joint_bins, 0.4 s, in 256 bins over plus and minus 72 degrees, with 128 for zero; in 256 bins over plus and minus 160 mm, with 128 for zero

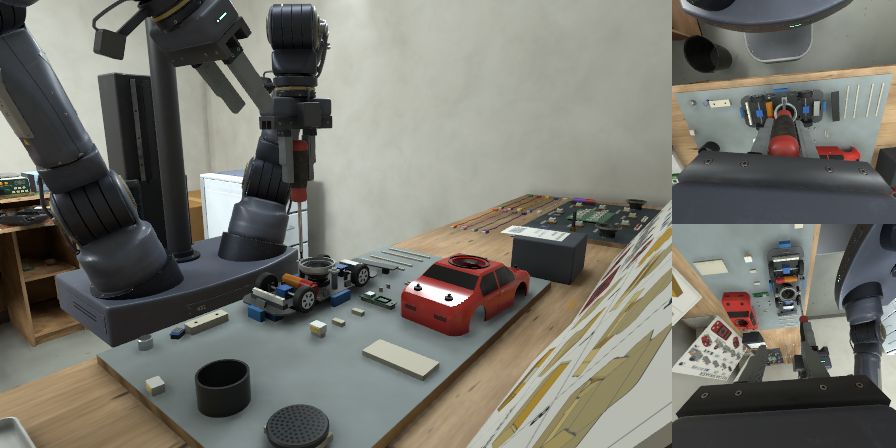R joints 20 10 31 80 16 87 -79, 425 -136 323, 1 67 -74, -100 1 0, 48. L joints -37 22 7 90 -17 83 38, 367 5 213, 0 0 -100, 18 98 0, 29. Torso joints 404. Base. Camera 881 -495 298, -64 74 -23, 76 65 -1

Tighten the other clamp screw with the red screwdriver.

128 128 128 128 128 128 128 112 128 128 129 127 127 129 120 0 128 128 128 128
